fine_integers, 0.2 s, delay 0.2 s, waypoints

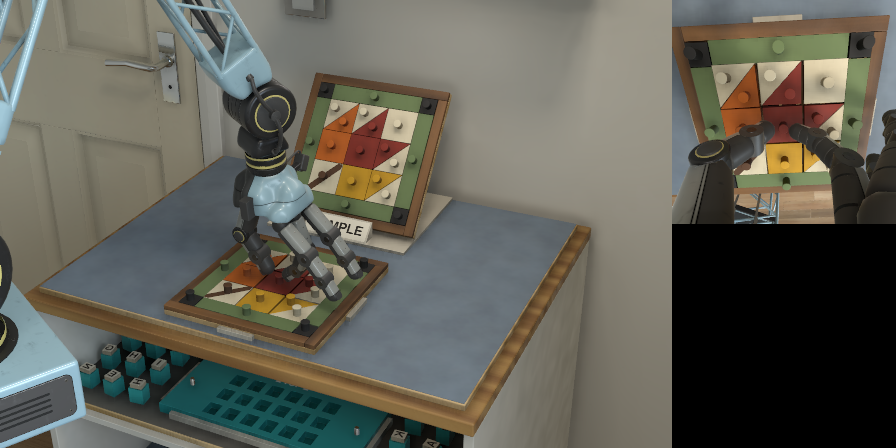R 575 102 60, 9 4 -100, 39 -92 0, 17, tips 0 -24 175, 30 118 162, 0 16 177, -30 119 162. Base. Camera -130 -1101 864, 49 73 -47, 82 -57 -2
57454,10217,5999,-30563,-6219,-1435,1709,0,-2393,17521,3034,11839,16171,0,1646,17654,-3034,11859,16175,0,0,0

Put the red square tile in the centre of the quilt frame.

57374,10179,12149,-30530,-6336,-1428,1985,0,-2239,17598,3034,12395,15733,0,2070,17825,-3034,12508,15659,33,0,0
